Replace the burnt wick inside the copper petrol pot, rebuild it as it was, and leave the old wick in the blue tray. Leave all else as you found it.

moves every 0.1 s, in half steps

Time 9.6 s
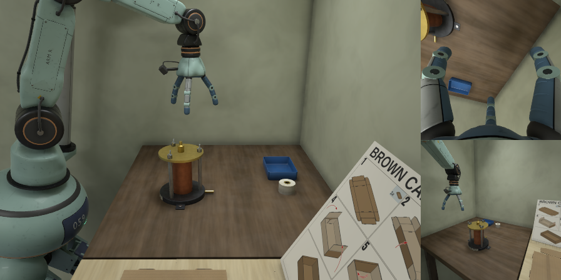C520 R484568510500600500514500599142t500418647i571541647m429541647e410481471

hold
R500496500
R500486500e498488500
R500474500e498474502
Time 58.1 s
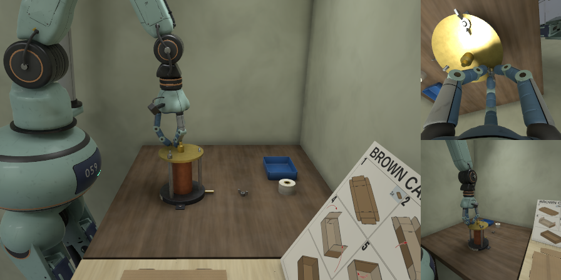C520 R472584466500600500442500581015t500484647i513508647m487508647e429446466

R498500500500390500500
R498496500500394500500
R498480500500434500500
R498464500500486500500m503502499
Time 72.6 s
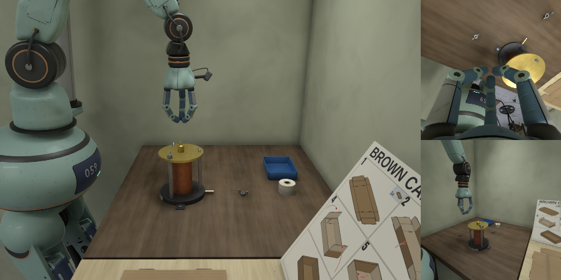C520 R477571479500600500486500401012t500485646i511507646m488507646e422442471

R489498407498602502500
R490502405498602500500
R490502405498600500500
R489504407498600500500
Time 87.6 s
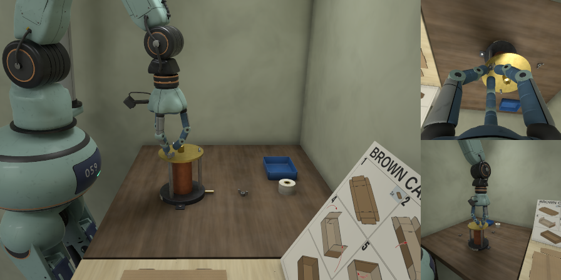C520 R472578445500600500545500589015t500485647i514508647m487508647e425444458

R500500500500616500500
R500500500500614500500
R500500500500616500500
R500500500500618500500
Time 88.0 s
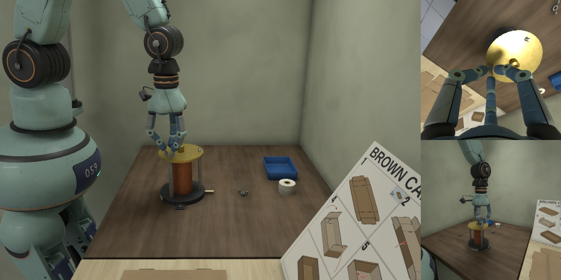C520 R472578445500600500597500523015t500485646i514508647m487508647e425444458

R500500500500616500500
R500500500500616500500
R500500500500616500500
R500500500500616500500
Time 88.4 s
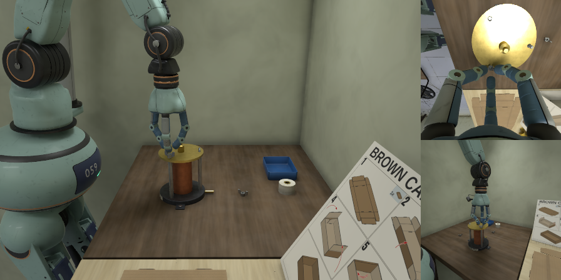C520 R472578445500600500580500439015t500485646i514508647m487508647e425444458

R500500500500616500500
R500500500500618500500
R500500500500616500500
R500500500500616500500
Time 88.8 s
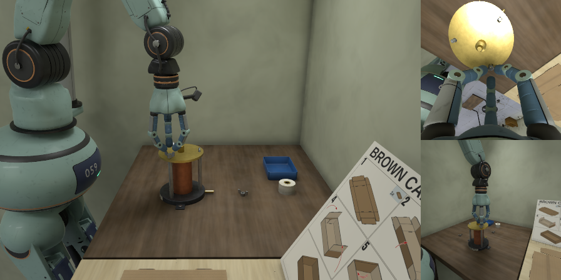C520 R472578445500600500515500401015t500485646i514508647m487508647e425444458

R500500500500618500500
R500500500500616500500
R500500500500616500500
R500500500500614500500
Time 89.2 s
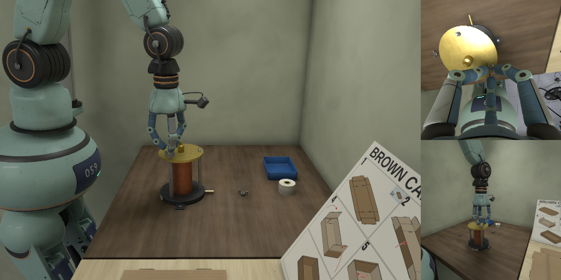C520 R472578445500600500425500434015t500485646i514508647m487508647e425444458

R500500500500618500500
R500500500498606502500
R500500500498568502500
R500500502500524500500
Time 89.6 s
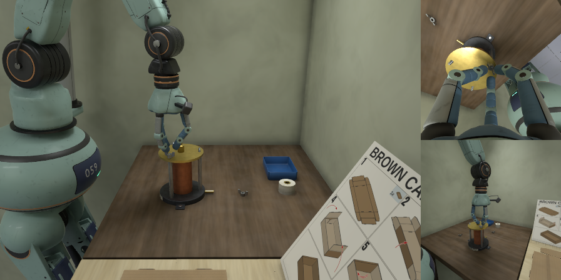C520 R472578445499600500400499491015t500485646i514508647m487508647e425444458

hold
hold
R500512498500500500500
R500524500500502500500
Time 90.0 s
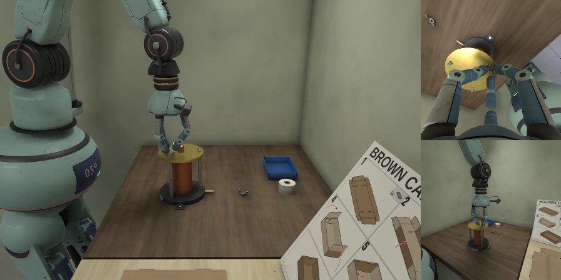C520 R472580445500600500400500491015t500485646i514508647m487508647e426444458

R500526500
R500522500500492500500
R500512500500452500500
R498504500500408500500
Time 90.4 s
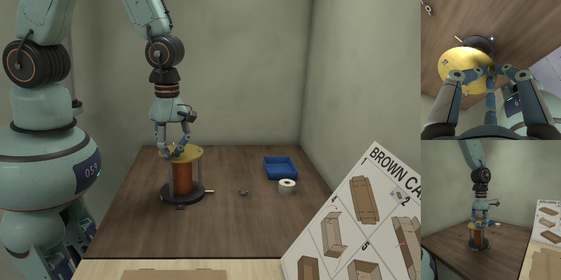C520 R472584445499600500403499476015t500485646i514508647m486507647e430446457

R498500500500388500500
R500500498500386500500
R500500498500384500500m502502500
R500500498502386500500m503503500
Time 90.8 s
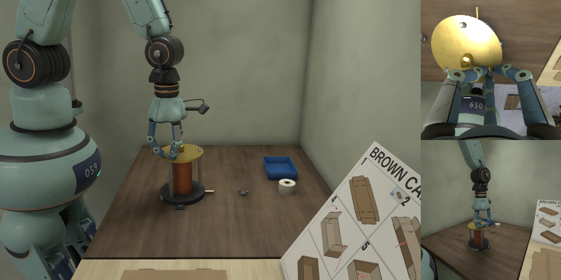C520 R472584445499600500464499407016t500485646i514508647m485506647e430446457

R500500498502386500500
R502500498500384498500
R502500500500386498500m503503499
R502500500500386500500m504503499
